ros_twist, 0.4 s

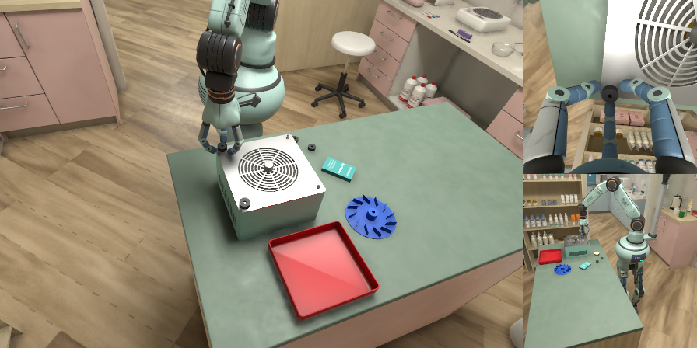R -261 -436 1006, 0 0 -100, -38 -92 0, 33, tips 0 -24 146, 22 12 147, -21 12 146. Base. Camera -414 -1019 1560, 29 61 -74, 93 -35 7

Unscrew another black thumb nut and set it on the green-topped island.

twist: {linear: {x: 0.001, y: 0.000, z: 0.000}, angular: {x: -0.02, y: -0.02, z: -1.94}}
gripper: {position: 0.024}
thumb: {thumb_x: 0.000, thumb_y: 0.010, thumb_z: 0.000}
index: {index_x: -0.012, index_y: -0.007, index_z: 0.000}
middle: {middle_x: 0.010, middle_y: -0.005, middle_z: 0.000}
cmd_vel: {linear: {x: 0.000, y: 0.000}, angular: {z: 0.000}}
